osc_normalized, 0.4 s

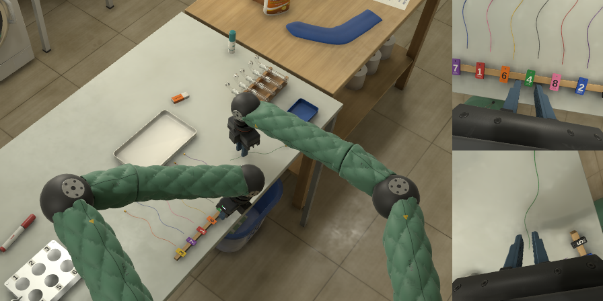R 944 153 33, 0 0 -100, -82 -58 0, 17. L 719 197 20, 9 26 -96, 75 -66 -11, 26. Camera -207 227 1559, 60 -1 -80, 3 -100 3

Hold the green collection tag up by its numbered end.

[-0.005, 0.014, -0.123, -0.001, 0.001, 0.054, 0.68, -0.008, 0.002, -0.009, 0.000, 0.000, 0.000, 0.53]
